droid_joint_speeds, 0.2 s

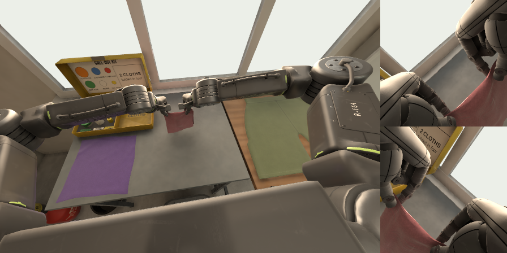R joints 92 39 -104 120 49 -61 86, 490 -48 168, -3 15 -99, 98 20 0, 0, tips 13 31 105, 14 44 105, 5 38 54, -8 35 48, -18 35 44. L joints 79 39 -89 119 46 -69 77, 490 39 166, -4 -15 -99, -98 21 0, 0, tips 14 -35 104, 14 -49 105, 6 -37 54, -8 -35 48, -18 -35 43. Torso joints 738. Base. Head -9 56. Camera 124 -11 596, 55 -8 -83, -15 -99 0

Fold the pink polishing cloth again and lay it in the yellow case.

[0.00, 0.01, 0.00, 0.00, 0.00, 0.00, 0.00, 1.00, 0.000, 0.000, 0.000, 0.000, 0.000, 0.000, 0.000, 0.000, 0.000, 0.000, 0.000, 0.000, 0.000, 0.000, 0.000, 0.00, -0.01, 0.00, 0.00, 0.00, 0.00, 0.00, 1.00, 0.000, 0.000, 0.000, 0.000, 0.000, 0.000, 0.000, 0.000, 0.000, 0.000, 0.000, 0.000, 0.000, 0.000, 0.000, 0.000, 0.000, 0.000, 0.00, 0.00, 0.00]
